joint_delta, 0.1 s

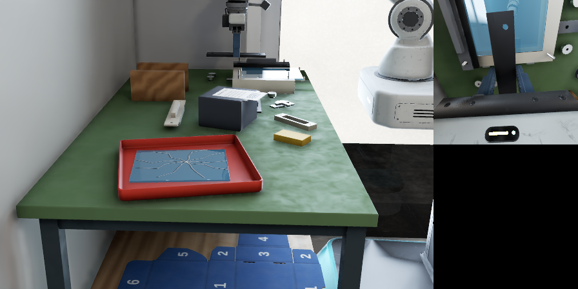R joints 17 28 109 0 43 -20, 541 -146 103, 0 0 -100, -6 100 0, 36. Torso joints 484. Base. Camera 435 1506 402, 9 -93 -34, -99 -10 0

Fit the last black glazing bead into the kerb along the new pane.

R463440602503461535495
